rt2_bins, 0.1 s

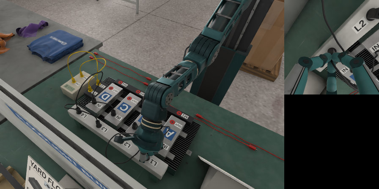R 674 -28 167, 1 1 -100, -97 -24 -1, 4, tips 0 -9 153, 7 4 153, -12 7 153. Base. Camera 911 99 769, -56 -37 -74, -57 82 3

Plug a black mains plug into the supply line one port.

0 128 128 135 128 128 128 187 128 128 128 128 128 128 128 128 128 128 128 128
